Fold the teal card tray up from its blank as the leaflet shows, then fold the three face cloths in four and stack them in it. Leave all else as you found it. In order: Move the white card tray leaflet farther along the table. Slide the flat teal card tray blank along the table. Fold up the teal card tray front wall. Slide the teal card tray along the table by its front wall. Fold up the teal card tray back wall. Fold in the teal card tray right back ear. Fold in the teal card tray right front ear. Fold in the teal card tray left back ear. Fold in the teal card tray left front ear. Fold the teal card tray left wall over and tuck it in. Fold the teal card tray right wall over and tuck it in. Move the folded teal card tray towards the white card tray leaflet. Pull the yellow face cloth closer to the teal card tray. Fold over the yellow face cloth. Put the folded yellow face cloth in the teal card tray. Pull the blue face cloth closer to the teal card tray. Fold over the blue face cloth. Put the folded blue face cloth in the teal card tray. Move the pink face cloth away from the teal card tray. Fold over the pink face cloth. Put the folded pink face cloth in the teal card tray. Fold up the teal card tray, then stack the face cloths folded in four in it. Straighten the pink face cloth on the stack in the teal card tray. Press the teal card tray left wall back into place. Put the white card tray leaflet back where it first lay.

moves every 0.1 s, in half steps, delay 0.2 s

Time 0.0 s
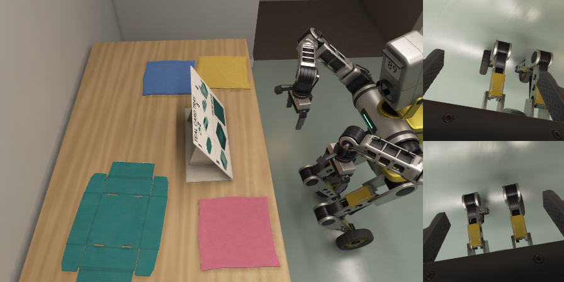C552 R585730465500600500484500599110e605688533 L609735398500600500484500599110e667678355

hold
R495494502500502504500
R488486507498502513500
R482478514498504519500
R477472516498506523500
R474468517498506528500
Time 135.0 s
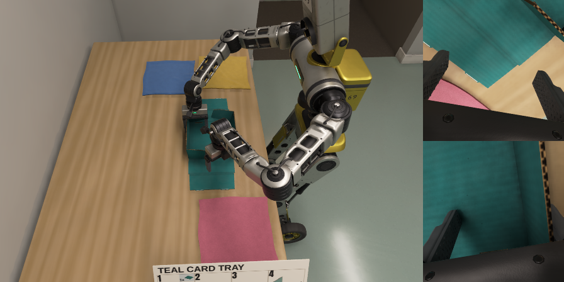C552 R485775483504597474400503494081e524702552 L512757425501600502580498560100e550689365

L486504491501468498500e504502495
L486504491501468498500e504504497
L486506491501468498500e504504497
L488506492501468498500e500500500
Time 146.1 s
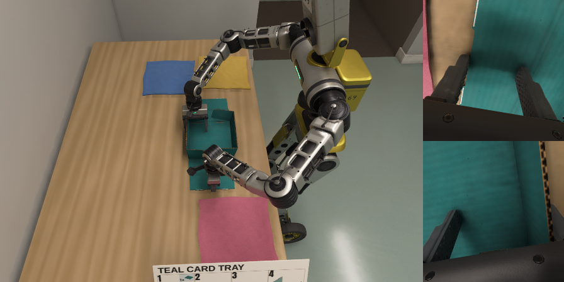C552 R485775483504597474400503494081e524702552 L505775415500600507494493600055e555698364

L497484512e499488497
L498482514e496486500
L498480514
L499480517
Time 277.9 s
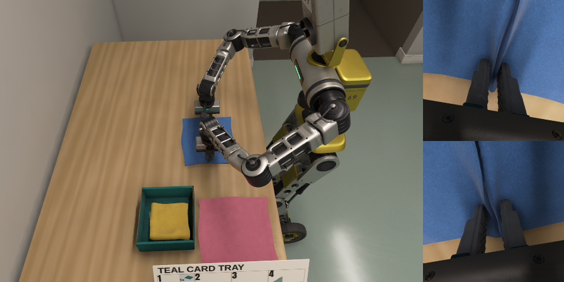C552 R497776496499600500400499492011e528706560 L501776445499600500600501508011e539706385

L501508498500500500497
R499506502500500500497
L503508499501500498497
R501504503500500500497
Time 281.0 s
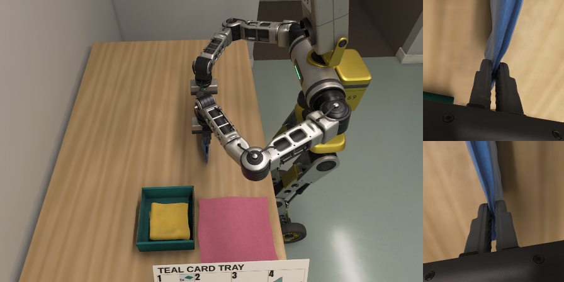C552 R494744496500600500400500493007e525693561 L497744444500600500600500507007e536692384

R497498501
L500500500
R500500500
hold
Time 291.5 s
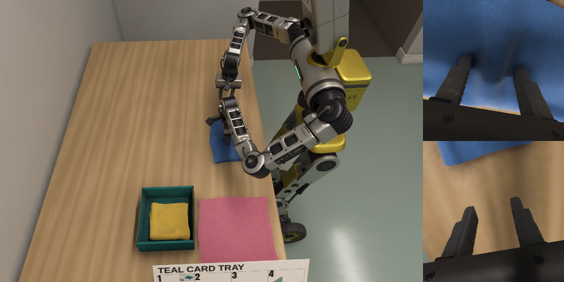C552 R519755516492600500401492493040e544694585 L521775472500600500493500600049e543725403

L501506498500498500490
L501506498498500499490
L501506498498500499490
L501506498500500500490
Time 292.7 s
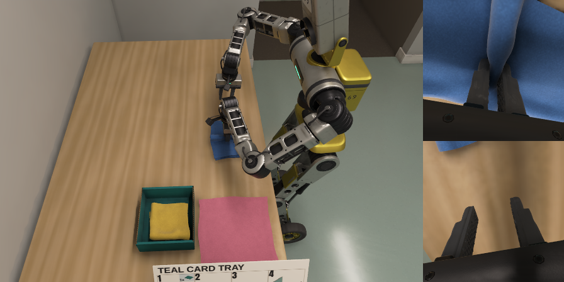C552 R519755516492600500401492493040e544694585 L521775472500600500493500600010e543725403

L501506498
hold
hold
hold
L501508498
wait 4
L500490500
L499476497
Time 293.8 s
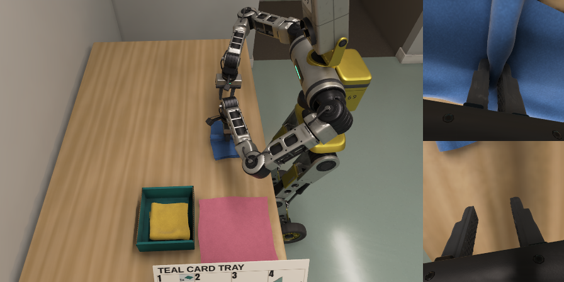C552 R519755516492600500401492493040e544694585 L521775472500600500493500600011e543725404

L499458497
L497442496501502498500
L497430496e472456493
L494422493500502500500e462432487
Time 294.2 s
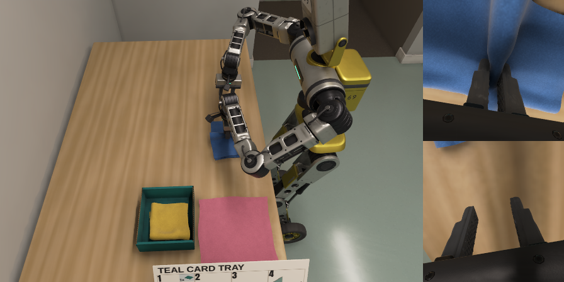C552 R519755516492600500401492493040e544694585 L520766471500600500494500600010e541722403

L490422489e463424485
L483424485500500500500e468420483
L474428481499500502500e474418479
L465434475e484432477
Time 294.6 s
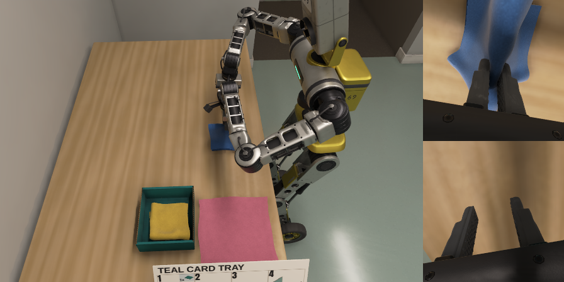C552 R519755516492600500401492493040e544694585 L518749469500600500495500600010e534706399

L455450463502500501500e497458474
L445464457504500502500e505472467
L441476452503500504500e507482472
L439482451e507488475
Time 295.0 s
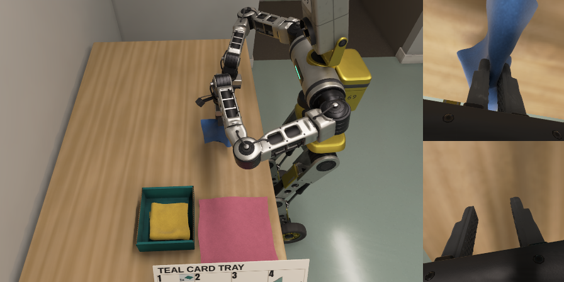C552 R519755516492600500401492493040e544694585 L509737461498600501495499600010e532695393

L437486450501500503500e507486475
L438490449503500504500
L439494447503500504500
L441496448503500504500
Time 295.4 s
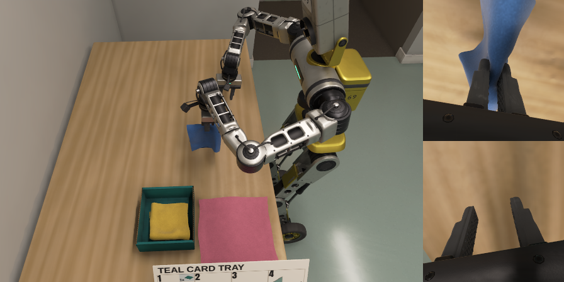C552 R519755516492600500401492493040e544694585 L495734450497600502495497600010e534692388

L441498448503500504500
L441500448503500504500
L441502446505500504500
L442504444504500506500
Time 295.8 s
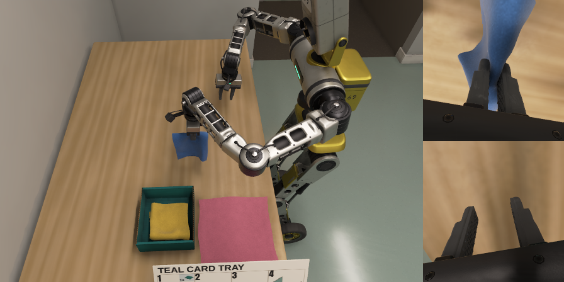C552 R519755516492600500401492493040e544694585 L482734438495600505495495600010e535691385

L442504444504500506500
L444506445505500504500
L451508453
L461508462503500504500
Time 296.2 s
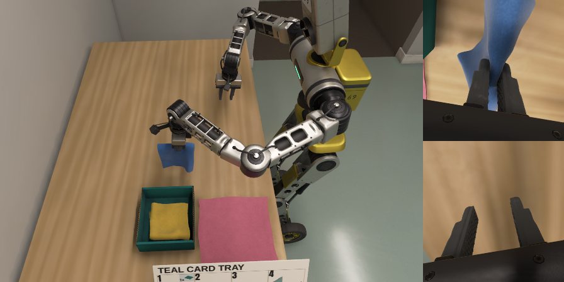C552 R519755516492600500401492493040e544694585 L469735425491599508495491600010e536690384

L472506471
L482504478
L489502490
L496500498
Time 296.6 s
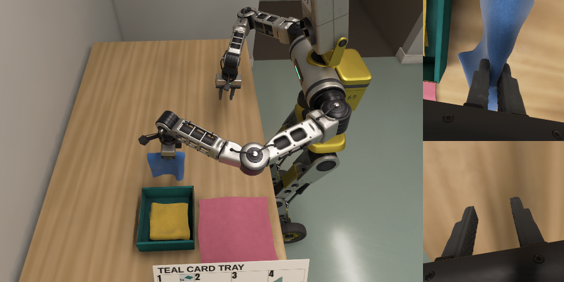C552 R519755516492600500401492493040e544694585 L463736418490599509495490599010e535690386

hold
L502500501502500501500
hold
L500500500
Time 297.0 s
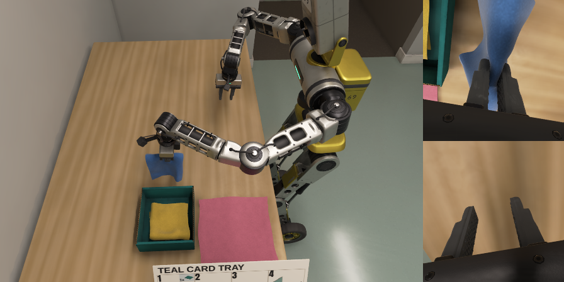C552 R519755516492600500401492493040e544694585 L462736418490599510495490599010e535690386

hold
hold
hold
hold
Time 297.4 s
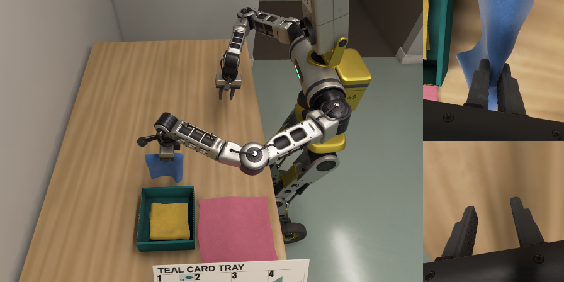C552 R519755516492600500401492493040e544694585 L462736418490599510495490599010e535690386

hold
hold
hold
hold
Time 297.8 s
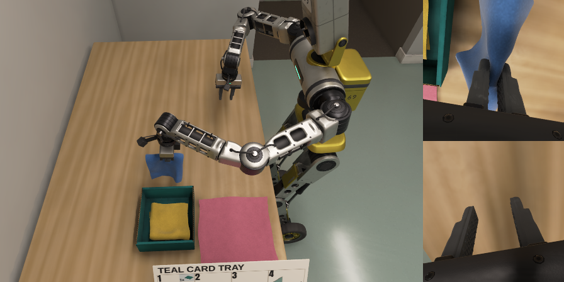C552 R519755516492600500401492493040e544694585 L462736418490599510495490599010e535690386

hold
hold
hold
hold
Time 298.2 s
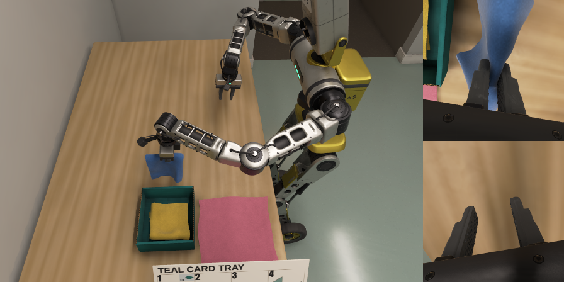C552 R519755516492600500401492493040e544694585 L462736418490599510495490599010e535690386

hold
hold
hold
hold
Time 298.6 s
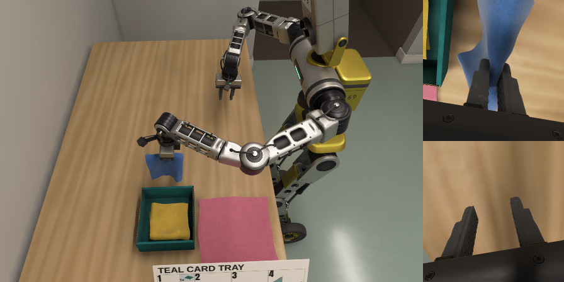C552 R519755516492600500401492493040e544694585 L462736418490599510495490599010e535690386

hold
hold
hold
hold
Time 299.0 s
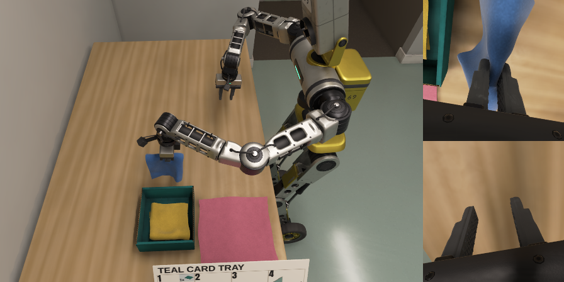C552 R519755516492600500401492493040e544694585 L462736418490599510495490599010e535690386

hold
hold
hold
hold
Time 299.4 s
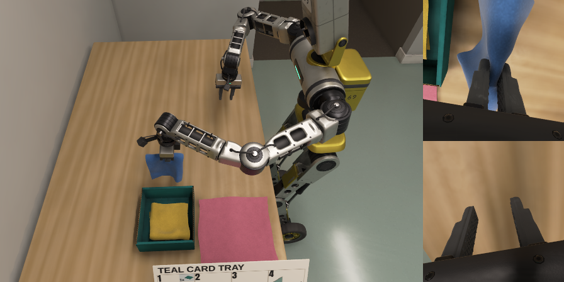C552 R519755516492600500401492493040e544694585 L462736418490599510495490599010e535690386

L501500494
L501500485502502501500
L501500474504502502500
L502502468505500503500
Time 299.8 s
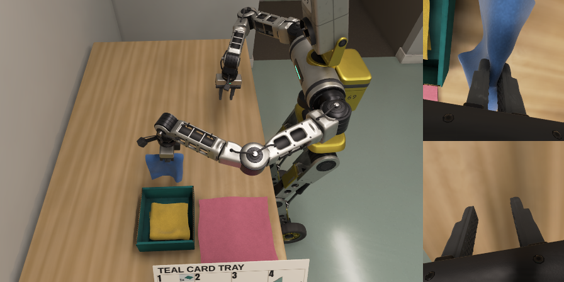C552 R519755516492600500401492493040e544694585 L463736416489599510496489599010e535690385

L504502464505500503500
L503502461505502503500
L502502459505502503500
L502506459505500503500
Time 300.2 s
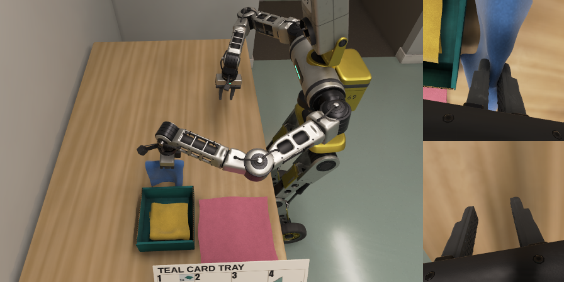C552 R519755516492600500401492493040e544694585 L463737408488598514497485599010e539691379

L502508459505500503500
L502510459506502501500
L501512461506502501500
L501514461504500502500
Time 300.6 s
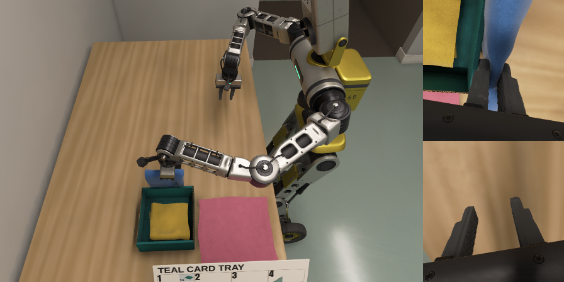C552 R519755516492600500401492493040e544694585 L464738399486597518498481598010e542692375

L501516461504500502500
L500518462505500503500
L500520462
L502522463503500504500
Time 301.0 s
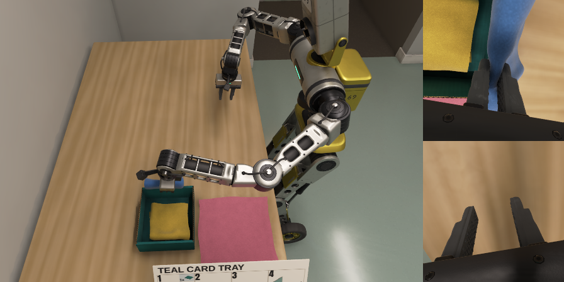C552 R519755516492600500401492493040e544694585 L464742391485596522498478597010e544694373

L502522463
L502522463504500502500
L501524465
L502526468501500503500
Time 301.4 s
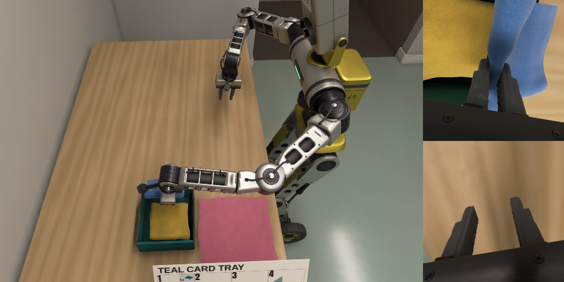C552 R519755516492600500401492493040e544694585 L464747382483596524499475597010e546696371

L502526468500500504500
L501526465500500504500
L501522470500502504500
L500518476500500504500
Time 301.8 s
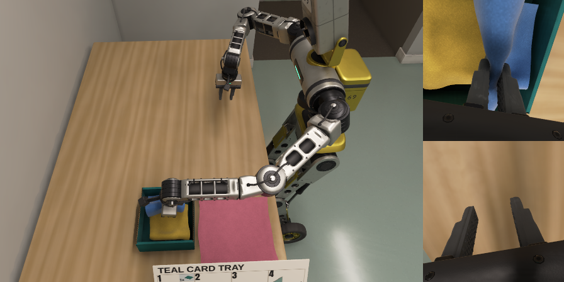C552 R519755516492600500401492493040e544694585 L465753375481595525499475597010e547698371

L500512482
L501508489501500503500
L500504496
hold
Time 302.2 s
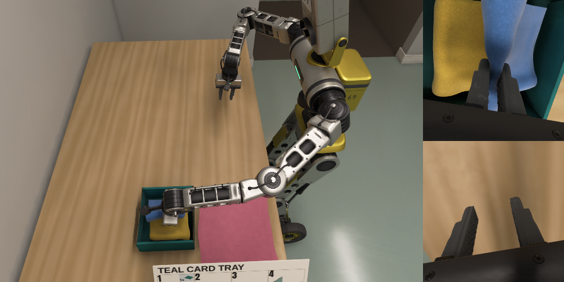C552 R519755516492600500401492493040e544694585 L465756371479595525500475597010e548699371

hold
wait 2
L501504494
L501510489499500502500
L501516485497500501500
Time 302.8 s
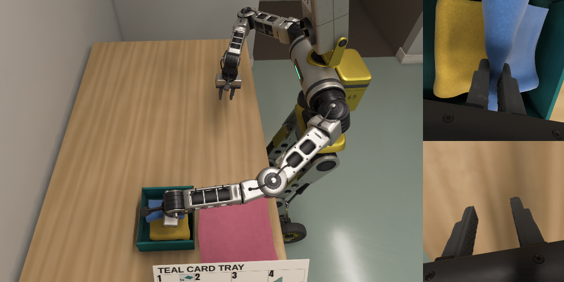C552 R519755516492600500401492493040e544694585 L465756370478594525500475597010e548699371

L500520480496500503500
L500522480495500502500
L501524478494498499500
L501520485496498500500
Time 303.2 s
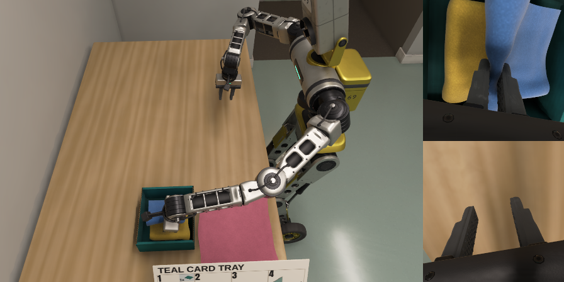C552 R519755516492600500401492493040e544694585 L465761366477595522501477597010e548700371

L500514491497500501500
L501508494
L501502498498500499500
L500500500
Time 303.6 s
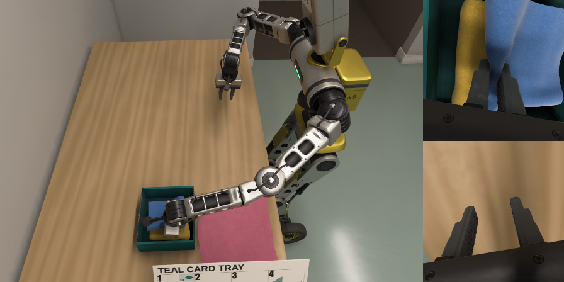C552 R519755516492600500401492493040e544694585 L466764364477595520500479598010e547701372

hold
hold
L500496496500500500536
L500490491
L501480489499500502500
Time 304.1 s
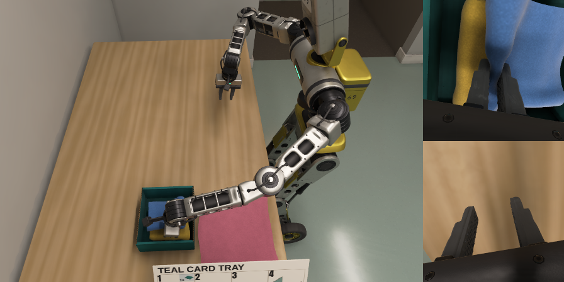C552 R519755516492600500401492493040e544694585 L466764363478595519500480598010e546701372

L501472489497498501500
L500466491496498500500
L501462494494498499500e508480484
L504462497493498497500e507476486
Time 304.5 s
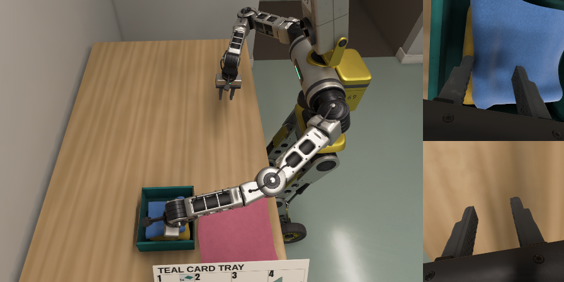C552 R519755516492600500401492493040e544694585 L466759361477596518499481598046e548699370

L504462500493498497500
L505462504491500496500
L507464508492500494500
L508468511494498495500
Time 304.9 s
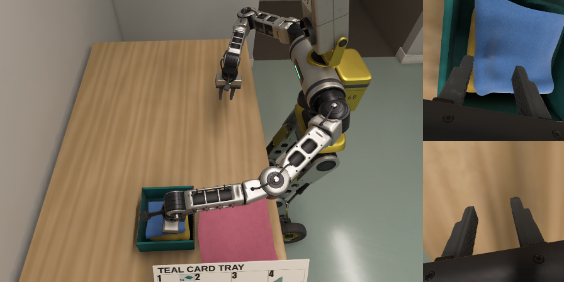C552 R519755516492600500401492493040e544694585 L466750361479597512497487599046e549694367

L506474510495498497500
L506482507496500498500
L504490506496500498500
L500496504
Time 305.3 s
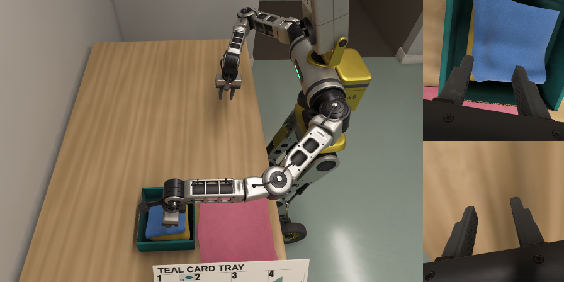C552 R519755516492600500401492493040e544694585 L468744363481598507496492600046e550692366

L499498502
hold
hold
L509500504501504498540
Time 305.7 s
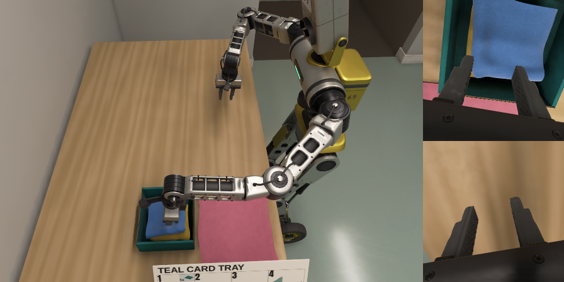C552 R519755516492600500401492493040e544694585 L468743363482598506496494600046e550692366

L521502508499510497540
L532502511495518497540
L542502515493522497525
L549506519494526495500
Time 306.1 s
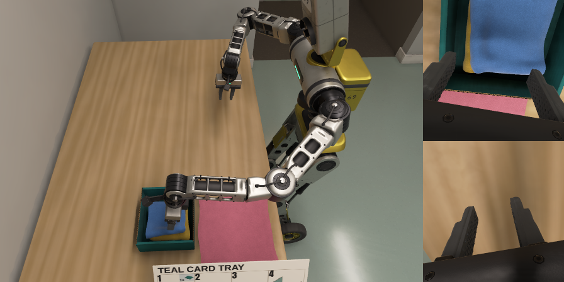C552 R519755516492600500401492493040e544694585 L472743365484599505504495600090e553692363

L551506519494530495500
L551508519494530495500
L549508519494530495500
L546508520494530495500
